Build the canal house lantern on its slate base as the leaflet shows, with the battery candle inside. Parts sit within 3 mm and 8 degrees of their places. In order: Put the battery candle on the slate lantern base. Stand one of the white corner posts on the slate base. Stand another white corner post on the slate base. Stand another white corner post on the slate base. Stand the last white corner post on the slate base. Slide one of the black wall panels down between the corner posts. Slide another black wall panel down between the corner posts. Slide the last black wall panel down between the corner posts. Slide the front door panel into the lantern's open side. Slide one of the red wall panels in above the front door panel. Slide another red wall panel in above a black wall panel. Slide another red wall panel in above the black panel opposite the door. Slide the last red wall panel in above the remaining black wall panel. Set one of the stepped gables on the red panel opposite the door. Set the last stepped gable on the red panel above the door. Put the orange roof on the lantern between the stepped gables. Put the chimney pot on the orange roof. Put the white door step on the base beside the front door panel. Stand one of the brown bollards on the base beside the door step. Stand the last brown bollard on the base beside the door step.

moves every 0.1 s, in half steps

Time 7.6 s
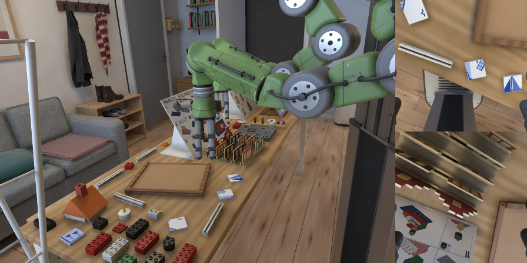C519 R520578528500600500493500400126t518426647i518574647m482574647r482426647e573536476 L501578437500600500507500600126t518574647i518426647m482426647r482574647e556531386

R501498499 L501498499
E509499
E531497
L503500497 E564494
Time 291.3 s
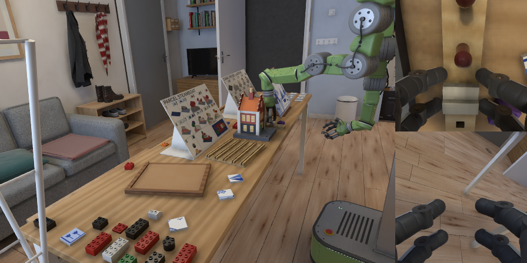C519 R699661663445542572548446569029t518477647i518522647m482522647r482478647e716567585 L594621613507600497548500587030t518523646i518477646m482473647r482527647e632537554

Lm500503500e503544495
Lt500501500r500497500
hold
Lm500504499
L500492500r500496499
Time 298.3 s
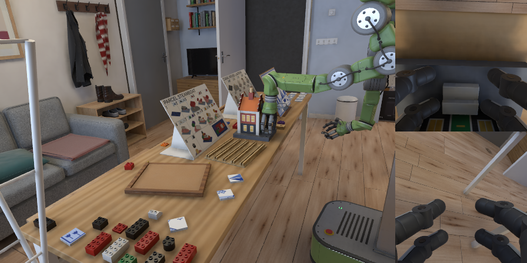C519 R698661663445542572548446569029t518477647i518522647m482522647r482478647e716567585 L583620578496600502452499412052t518534647i518466647m482469646r482530645e644549527

Lm500497501r500504501
Lr500502501
hold
L502490499
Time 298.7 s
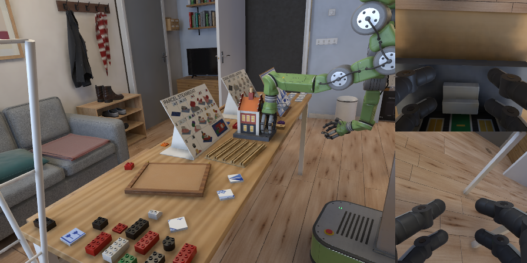C519 R698661663445542572548446569029t518477647i518522647m482522647r482478647e716567585 L583620578496600502452499412052t518534647i518466647m482466646r482534647e644549528

L504476499
L506462500
L509454502500496500500t500499500i500501500
L519452515500482500500t500494500i500506500m500506500r500494500
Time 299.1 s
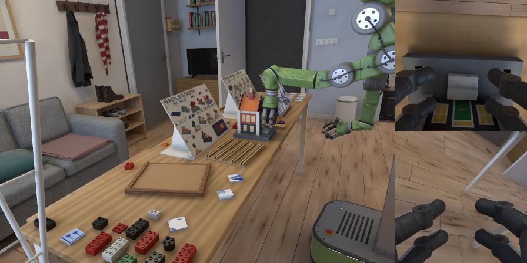C519 R698661663445542572548446569029t518477647i518522647m482522647r482478647e716567585 L584611579495600502455499411051t518534647i518466647m482466647r482534647e645547527

L535458533501464498500t500488500i500512500m500512500r500488500
L543460554501442498500t500488500i500512500m500512500r500488500
L545458568501424498500t500498500i500502500m500502500r500497500
L542460577503414497500t500494498i500509497m500509497r500491497
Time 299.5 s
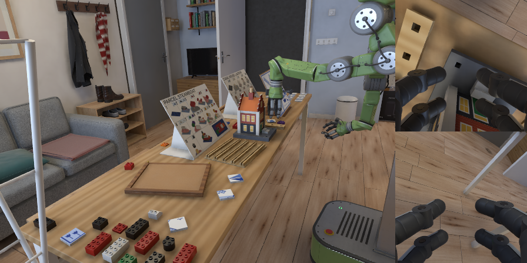C519 R699661663445542572548446569029t518477647i518522647m482522647r482478647e716567585 L593602591496600501500501400031t518524647i518476647m482476647r482524647e645541530

L533464576503410497500t500497500i500503500m500503500r500497500
L522470575503408497500t500495499i500506499m500506499r500494499
L516474573505406496500t500491497i500513496m500513496r500487496
L507478571503406497500t500500501i500500501m500500501r500500501
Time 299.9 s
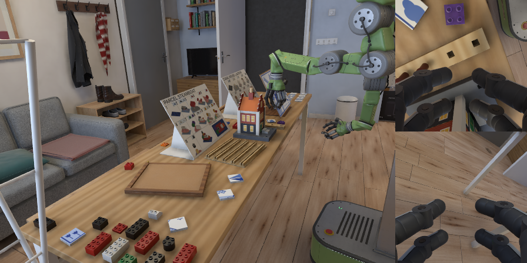C519 R699661663445542572548446569029t518477647i518522647m482522647r482478647e716567585 L598596608498600500563502422013t518516644i518486644m482486644r482514644e642535541

L500482569504408499500t500497499i500504499m500504499r500496499
L493486567504408499500t500505502i500493503m500493503r500507503
L486490565504408499500
L477494561504408499500
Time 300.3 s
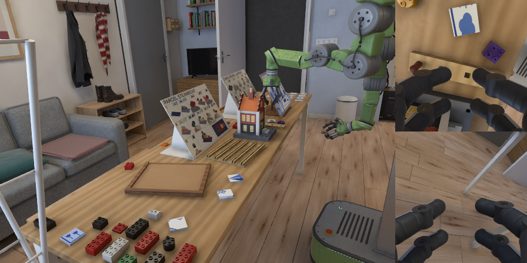C519 R699661663445542572548446569029t518477647i518522647m482522647r482478647e716567585 L596594622499600500598501480022t518519646i518481646m482481646r482519646e636528554

L469500555502408499500
L457508544502408499500
L447516533504408499500
L437526513504410499500
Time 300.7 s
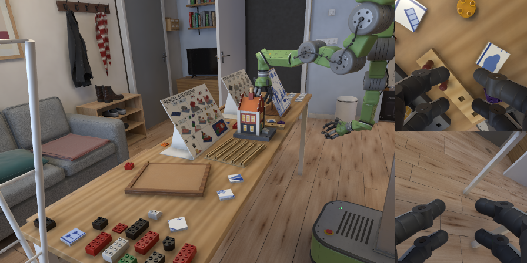C519 R699661663445542572548446569029t518477647i518522647m482522647r482478647e716567585 L586597632500600500589500546023t518520646i518480647m482480647r482520647e628525566

L429534492502410499500
L430538475501420502500
L439536464501438502500
L459530468502460501500
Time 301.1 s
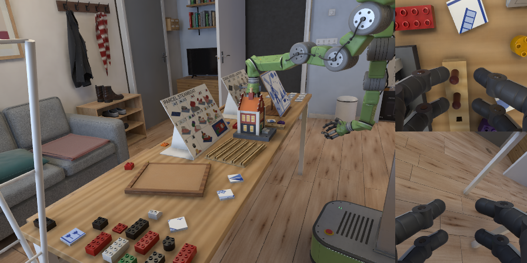C519 R698661663445542572548446569029t518477647i518522647m482522647r482478647e716567585 L572605627501600500553500585023t518520646i518480647m482480647r482520647e619526567

L480526483502480501500
L495520491
Le505560494
Le505558494
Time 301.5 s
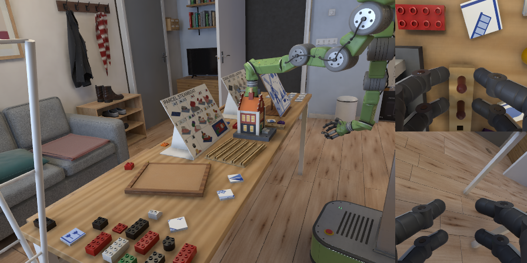C519 R699661663445542572548446569029t518477647i518522647m482522647r482478647e716567585 L571608625500600500548500587023t518520646i518480647m482480647r482520647e618527566

Le505556496
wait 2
L500500500
L500510500
L501520498
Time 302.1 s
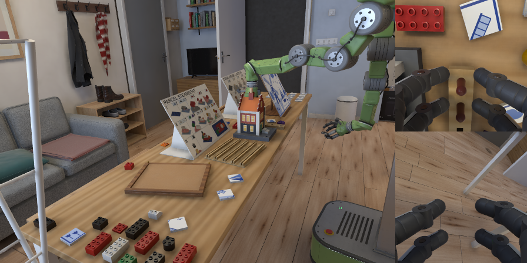C519 R699661663445542572548446569029t518477647i518522647m482522647r482478647e716567585 L571610626500600500549500587023t518520646i518480647m482480647r482520647e617528567

L501528498
L502530499
L502528499
L501526498
